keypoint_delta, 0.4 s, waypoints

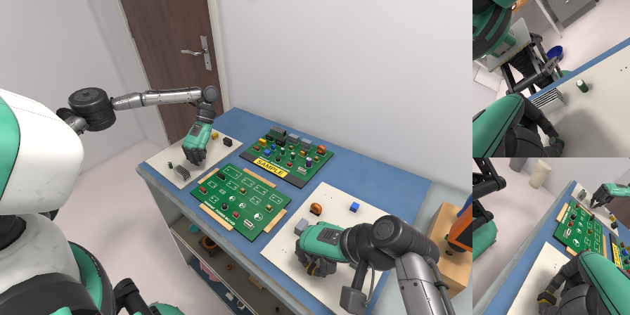R 109 511 230, 0 100 0, -72 0 69, 2, tips 15 35 124, 16 60 125, 7 44 74, -9 40 65, -21 39 59. L -181 508 601, 0 100 0, 55 0 83, 0, tips 15 -38 123, 16 -55 125, 6 -44 68, -10 -40 60, -21 -40 54. Base. Camera 551, -6 64 76, 100 10 0

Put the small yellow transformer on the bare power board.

R499492500500500503506500497t501513497i502489496m500501496r499500496l501501497 L500475501500501499501501499t501489497i501509497m500500495r500499497l500499497 B500500500
